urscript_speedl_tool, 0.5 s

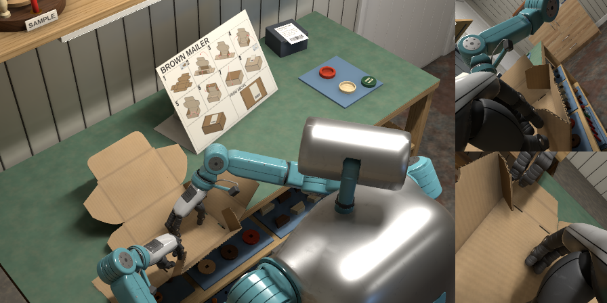R -118 1400 1154, 0 100 1, -83 0 -56, 56, tips 15 12 125, 21 83 125, 4 82 125. L -145 1353 1008, 22 93 30, -57 37 -73, 9, tips 15 -35 124, 21 -60 126, 4 -59 125. Base. Camera 2197, 0 69 72, 100 1 0

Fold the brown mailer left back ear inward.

speedl(in_tool([0.000, 0.000, 0.000, 0.00, 0.00, 0.00]), a=5) # right
rq_move(139) # right
set_thumb([0.000, 0.026, -0.003]) # right
set_index([0.000, -0.023, 0.000]) # right
set_middle([0.001, -0.015, -0.003]) # right
speedl(in_tool([-0.082, 0.013, -0.096, 0.00, -0.03, -0.06]), a=5) # left
rq_move(230) # left
set_thumb([0.000, 0.000, 0.000]) # left
set_index([0.000, 0.000, 0.000]) # left
set_middle([0.000, 0.000, 0.000]) # left
set_base([0.000, 0.000, 0.000])
